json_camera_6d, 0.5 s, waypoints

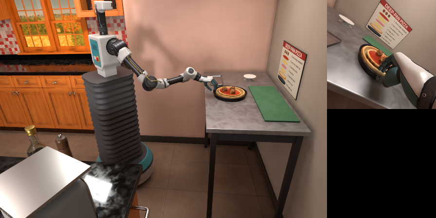R 378 -158 1756, 47 80 36, 87 -36 -33, 16, tips 15 31 124, 21 63 125, 4 62 125, -12 63 122, -28 65 109. Base. Camera 740, -5 -89 -46
{"arm": {"position": [0.378, -0.158, 1.756], "rotation": [0.136, -0.471, 0.872, 0.871, -0.362, -0.331], "gripper": 0.016, "thumb": [0.015, 0.031, 0.124], "index": [0.021, 0.063, 0.125], "middle": [0.004, 0.062, 0.125], "ring": [-0.012, 0.063, 0.122], "little": [-0.028, 0.065, 0.109]}, "base": [0.000, 0.000, 0.000]}

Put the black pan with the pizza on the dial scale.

{"arm": {"position": [0.383, -0.141, 1.764], "rotation": [0.122, -0.470, 0.874, 0.873, -0.368, -0.320], "gripper": 0.017, "thumb": [0.015, 0.031, 0.124], "index": [0.021, 0.062, 0.125], "middle": [0.004, 0.062, 0.125], "ring": [-0.012, 0.063, 0.122], "little": [-0.028, 0.065, 0.109]}, "base": [0.000, 0.000, 0.000]}
